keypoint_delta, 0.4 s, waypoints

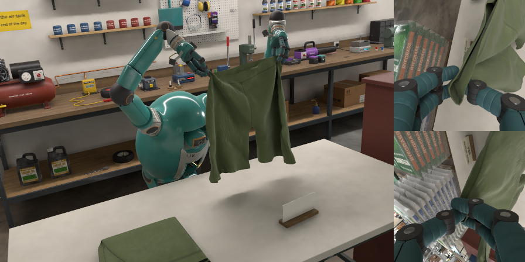R 16 247 1378, 63 69 -36, -21 59 78, 0, tips 0 -1 142, 12 -1 143, -12 8 147. L 327 251 1523, -11 69 -71, -48 59 65, 0, tips 0 4 141, 12 -8 144, -12 -7 144. Base. Camera 781, -3 33 94, 100 8 0

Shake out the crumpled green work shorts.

R500500500499499500499499500t500521486i500486492m500476487 L500500500t500481488i500518491m500517491
